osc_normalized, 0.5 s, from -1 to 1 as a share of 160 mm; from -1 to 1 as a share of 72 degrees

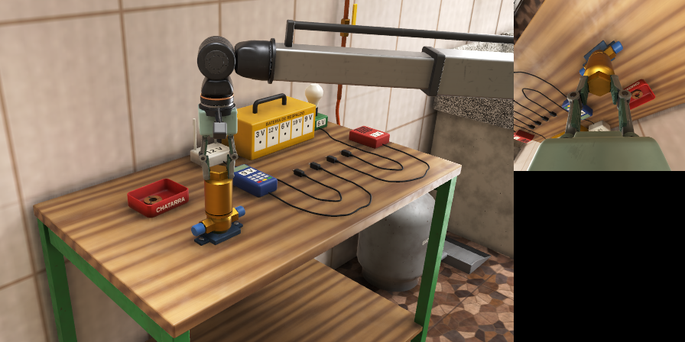R 712 766 150, 0 0 -100, 59 81 0, 35. Camera -34 1407 602, 64 -64 -42, -70 -71 2

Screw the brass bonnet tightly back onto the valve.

[0.005, 0.000, -0.003, 0.000, 0.000, -0.757, 0.99]
